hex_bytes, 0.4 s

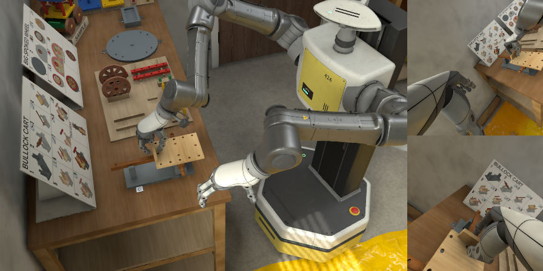R -199 1055 895, 3 100 1, -97 3 -24, 12, tips 15 31 134, 16 71 135, 7 47 76, -11 43 70. L 33 881 590, 0 100 0, 100 0 -5, 104, tips 9 10 133, 25 -112 135, 7 -113 135, -11 -113 131. Base. Camera 1174, -3 74 67, 100 3 0

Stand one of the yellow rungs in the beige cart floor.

8007F4631800800800E3180080080080080080080B7E6829800800800800800800800800800000800800800800800800800800800800800800800800800
